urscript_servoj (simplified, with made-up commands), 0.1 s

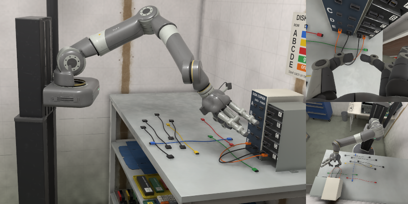R joints -16 58 -62 99 87 66 -45, 745 -242 146, 64 4 -77, 35 -90 24, 17, tips 0 -22 158, 30 123 159, 0 19 160, -30 124 157. Torso joints 773. Base. Camera 432 -1663 613, 0 97 -26, 100 2 5
servoj([-0.2800, 1.0198, -1.0883, 1.7192, 1.5109, 1.1565, -0.7895])
rq_move(227)
set_thumb([0.000, -0.022, 0.158])
set_index([0.030, 0.123, 0.159])
set_middle([0.000, 0.019, 0.160])
set_ring([-0.030, 0.124, 0.157])
set_torso([0.773])
set_base([0.000, 0.000, 0.0000])

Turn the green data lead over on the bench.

servoj([-0.3116, 1.0177, -1.0715, 1.7089, 1.3997, 1.1365, -0.7423])
set_thumb([0.000, -0.022, 0.157])
set_index([0.030, 0.125, 0.157])
set_ring([-0.030, 0.124, 0.158])
